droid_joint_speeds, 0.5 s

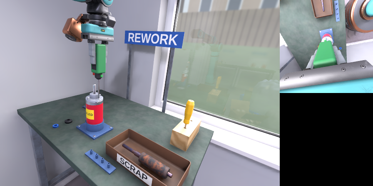R joints -37 3 82 0 95 -78, 554 378 1099, 0 0 -100, -90 -44 0, 42. Camera 415 -178 1168, 49 81 -32, 87 -49 9

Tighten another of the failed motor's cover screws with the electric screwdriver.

[0.00, 0.00, -0.05, 0.00, 0.04, 0.00, 0.71]
